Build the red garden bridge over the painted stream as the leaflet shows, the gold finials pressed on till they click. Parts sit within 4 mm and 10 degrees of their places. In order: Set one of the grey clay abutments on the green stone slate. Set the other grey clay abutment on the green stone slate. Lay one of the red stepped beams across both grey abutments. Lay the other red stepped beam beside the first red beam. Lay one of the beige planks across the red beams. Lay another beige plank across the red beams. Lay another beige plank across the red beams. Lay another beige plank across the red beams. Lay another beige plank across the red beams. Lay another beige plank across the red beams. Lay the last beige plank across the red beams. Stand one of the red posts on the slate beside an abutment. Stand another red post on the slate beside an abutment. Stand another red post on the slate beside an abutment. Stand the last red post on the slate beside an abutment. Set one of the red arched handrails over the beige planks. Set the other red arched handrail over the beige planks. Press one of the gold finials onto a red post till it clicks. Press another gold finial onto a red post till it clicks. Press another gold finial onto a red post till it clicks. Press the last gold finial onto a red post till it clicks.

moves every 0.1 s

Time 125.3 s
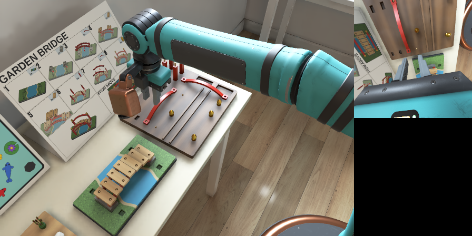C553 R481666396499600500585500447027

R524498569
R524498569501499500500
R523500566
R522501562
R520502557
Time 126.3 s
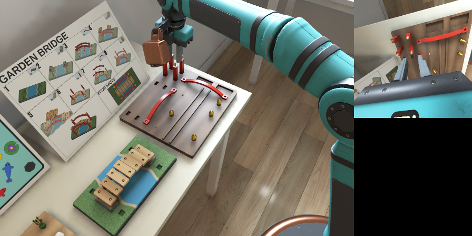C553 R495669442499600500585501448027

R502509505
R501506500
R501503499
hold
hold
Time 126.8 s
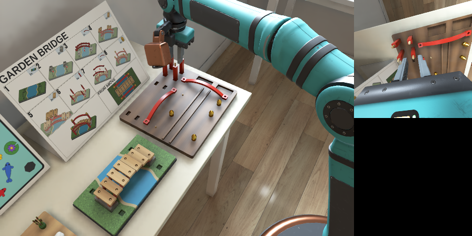C553 R496672444499600500585501448027

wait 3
R500498498
hold
hold
R500501498
R500505498
R501511497
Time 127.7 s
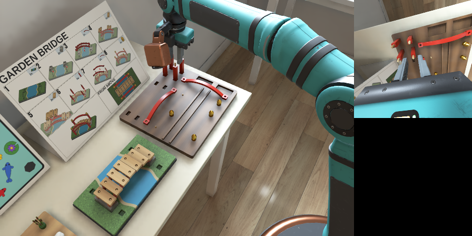C553 R496672443499600500585501448027

R501516497
R501519498
R500519499
R500515499
R501510499
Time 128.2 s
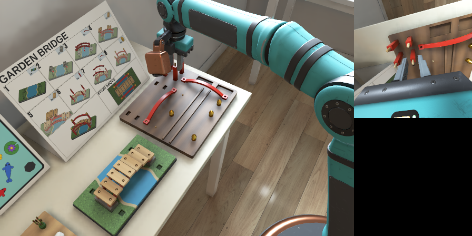C553 R496680443499600500585501448027

R501505499
hold
R500499499
R500498498500500500473
hold
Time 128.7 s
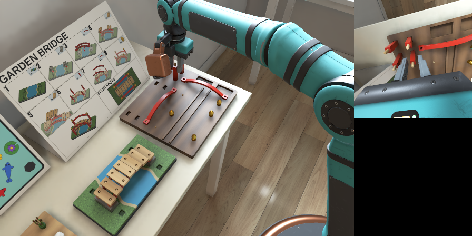C553 R496682443499600500585501448026

hold
hold
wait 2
R501491499
R499483497
R494473486
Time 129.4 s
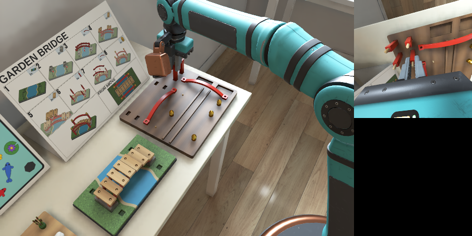C553 R496680443499600500585501448011

R486468471
R478470454
R472476444
R469483438
R468489435
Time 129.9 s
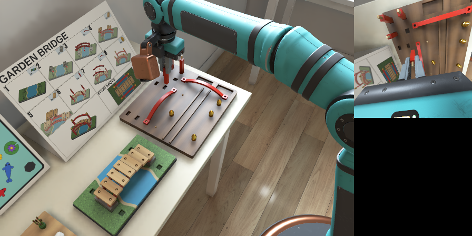C553 R487670426500600501585501448011

R467492434500501501500
R467494434
R467495434
R467496434499501500500
R467498434
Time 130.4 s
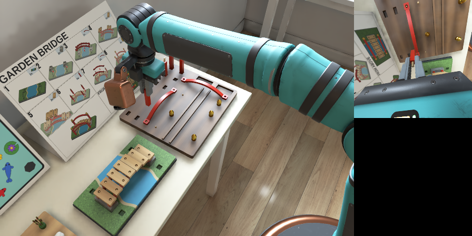C553 R474667399499600501585501447011

R467498434
R467498434
R468498434
R467499434
R467500434500501501500
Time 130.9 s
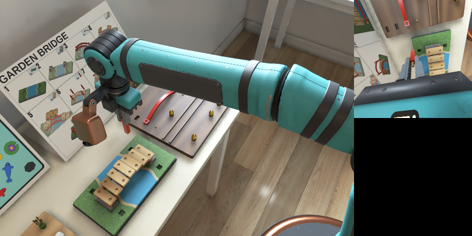C553 R461667373500600501584501446011

R467501435
R468502436
R470503441499501500500
R472505446
R476507453
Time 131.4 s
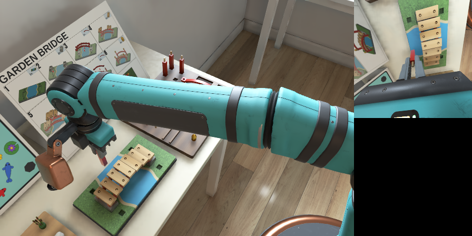C553 R448668347500600501583501445011

R480510459
R485512469
R490514478
R494513488
R498510494
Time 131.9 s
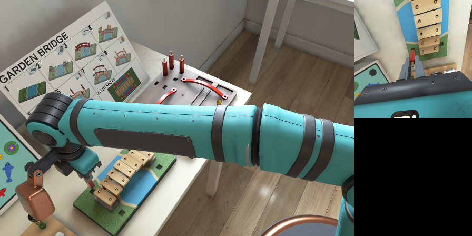C553 R441674335500600501583501445011

R500506498
R501504500
R501502500
hold
hold
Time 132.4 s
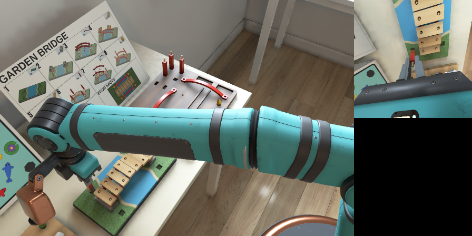C553 R441676334500600501583501445011

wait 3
R501499501
hold
hold
R501501501
R501503501
R501506501
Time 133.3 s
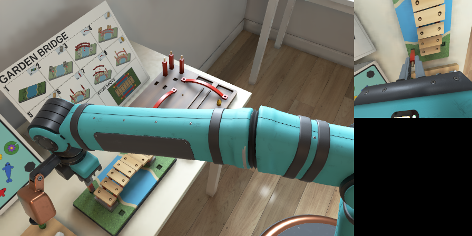C553 R441677335500600501583501445011

R501507500
R501507500
R501506500
R501506500
R501505500
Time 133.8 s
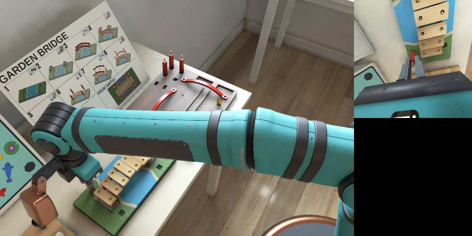C553 R441680335499600500583501445011

R501504500
hold
hold
R501500500500500500510
R501500500500500500509
hold
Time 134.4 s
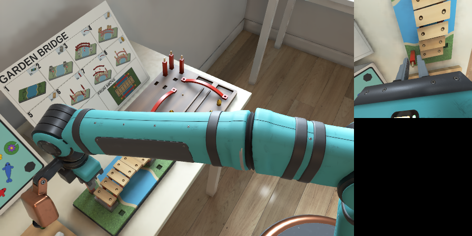C553 R441681335499600501583501445020

hold
R502497500
R501490500
R502480502
R505468510
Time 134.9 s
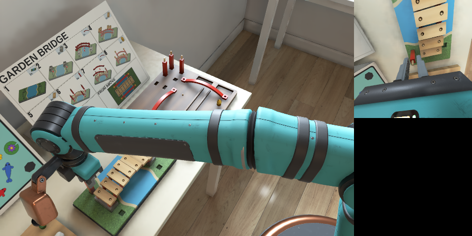C553 R441678335499600501583501445020

R510461522
R518465540
R523475555500499500500
R527485565
R529491568500499500506
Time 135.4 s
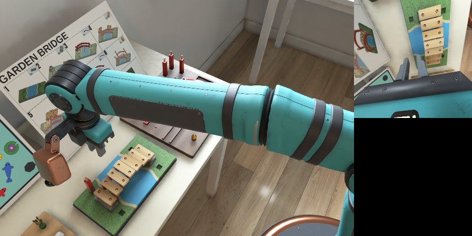C553 R449667354499600500584501445020

R529493568
R529495568
R529496569501499500500
R529498569
R529498569
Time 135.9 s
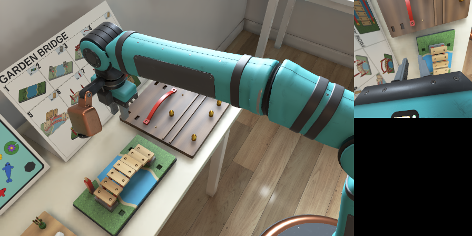C553 R460665382499600500584501446026

R529499569
R529499569501499499500
R529499569
R529499568
R529499568501499500500
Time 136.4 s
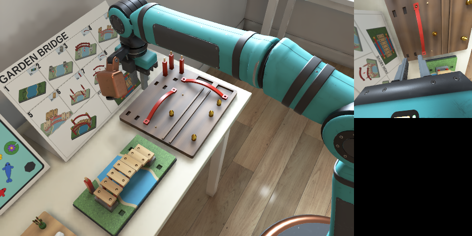C553 R471665410499600500585500447026

R529500568
R528501566
R526502563
R524503557500499500500
R522504550
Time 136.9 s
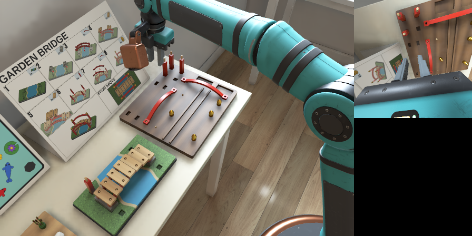C553 R481666437499600500586501448026

R519505543
R515508534501500499500
R511509525
R507510514
R504508506
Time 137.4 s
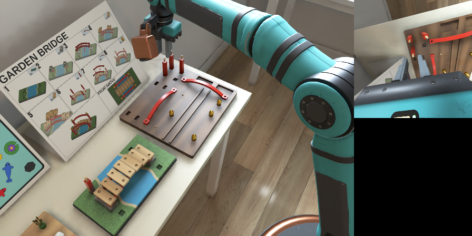C553 R486670449500600500586500449026

R502505501
R501504499
R500502499
hold
hold
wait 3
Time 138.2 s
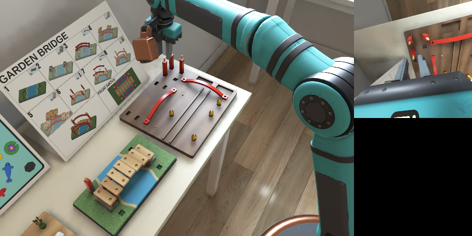C553 R486672449500600500586500448026

R500498498
hold
hold
R501501498
R501504498
R501510498
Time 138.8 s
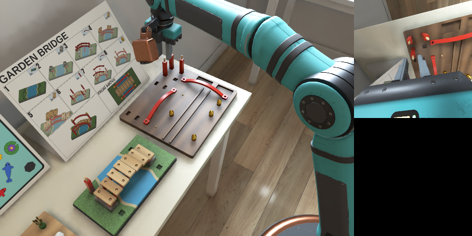C553 R486673449500600500586500448026

R501515498
R501518498
R501518498
R500514499
R500510499
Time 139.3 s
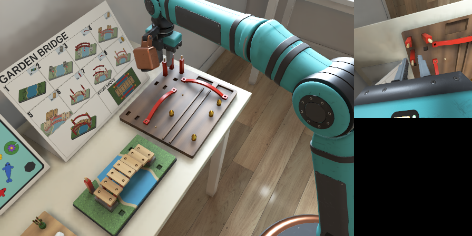C553 R486680449500600500586500448026

hold
hold
hold
R501499499500500500474
hold
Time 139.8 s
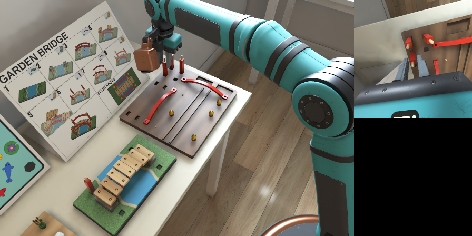C553 R486682449500600500586500448013

hold
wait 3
R500491499
R500482498
R500465497
R500452493
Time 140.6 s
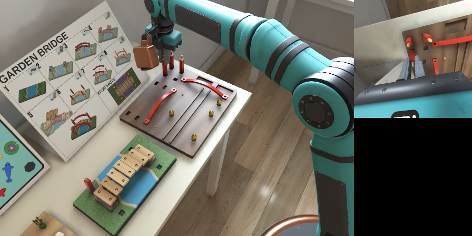C553 R486677449500600500586500448011

R498443483
R495443470
R492457453500501500500
R489474441
R488489432
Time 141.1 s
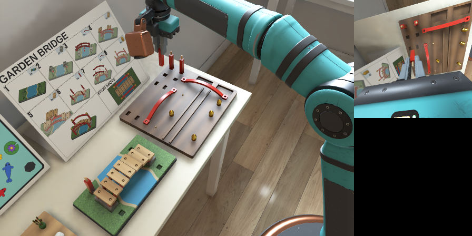C553 R484658436500600500585500448011

R486496429
R486498428
R487499428
R487498428499501500500
R487498427
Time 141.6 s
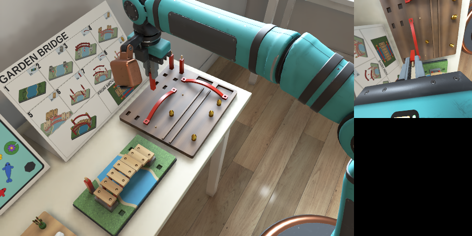C553 R479658407500600501585500447011

R487498427
R487499427500501501500
R487499428
R487499428
R486498428499501500500
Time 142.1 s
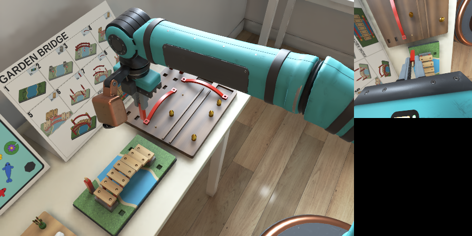C553 R474658378500600501584501446011

R486498428
R487498428
R487499428
R487499428
R487499429499501500500
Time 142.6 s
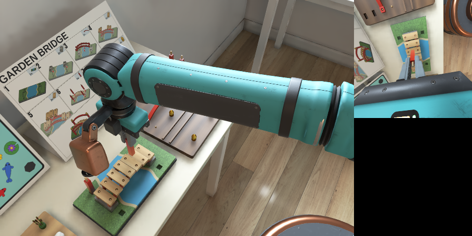C553 R468658349500600501584500445011

R487501431
R488505435
R490516446
R492526458
R495534474
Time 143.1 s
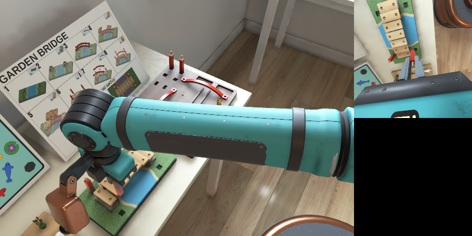C553 R464662324500600501583500445011

R497535485
R500530493
R501523497
R501515499
R501509500
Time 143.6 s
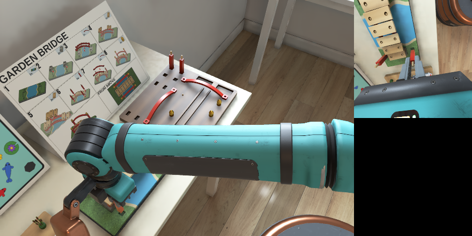C553 R463674320500600500583500445011

R501505500
R501503500
hold
hold
R501500500
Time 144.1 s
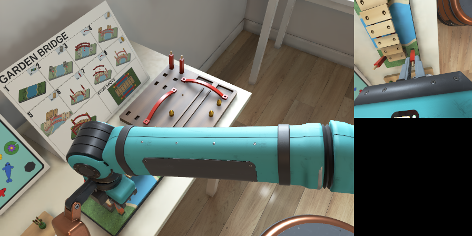C553 R463676320500600500583500445011

hold
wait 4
R501499501
hold
hold
R501501501500501500500
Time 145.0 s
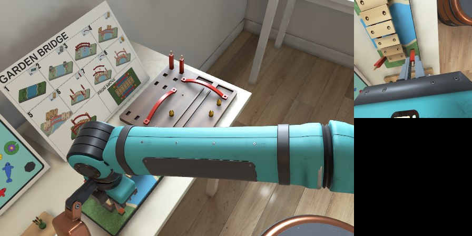C553 R463676320500600500583500445011

R500504501
R500507501
R500509500
R501509500
R501507500
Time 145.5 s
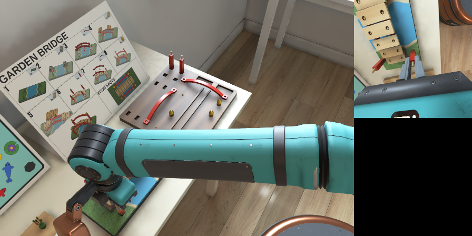C553 R463679320500600500583500444011

R501505500
hold
hold
R501500500500500501510
R501500500500500500509
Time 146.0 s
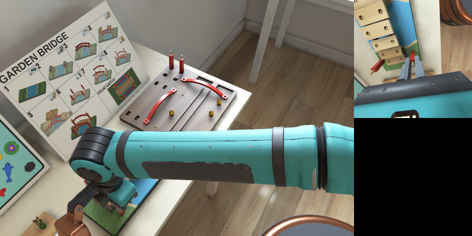C553 R463680320500600500583500444019

hold
hold
R501497500
R501490500
R502482502
